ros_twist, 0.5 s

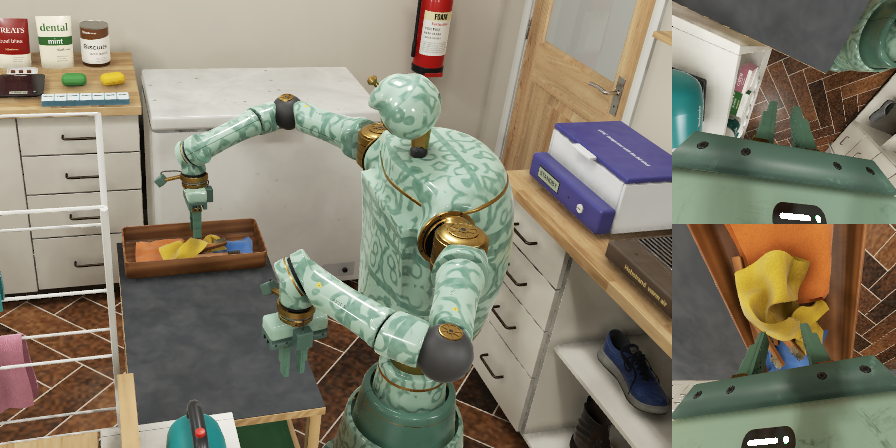R 498 -371 83, 0 16 -99, 1 -99 -16, 46. L 402 296 169, -1 0 -100, -99 -17 1, 20. Base. Camera 712 1371 1132, -28 -82 -50, -96 28 8

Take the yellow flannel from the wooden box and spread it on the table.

right_twist: {linear: {x: -0.001, y: 0.002, z: -0.040}, angular: {x: 0.06, y: -0.01, z: 0.00}}
right_gripper: {position: 0.045}
left_twist: {linear: {x: 0.000, y: 0.000, z: 0.000}, angular: {x: 0.00, y: 0.00, z: 0.00}}
left_gripper: {position: 0.020}
cmd_vel: {linear: {x: 0.000, y: 0.000}, angular: {z: 0.000}}
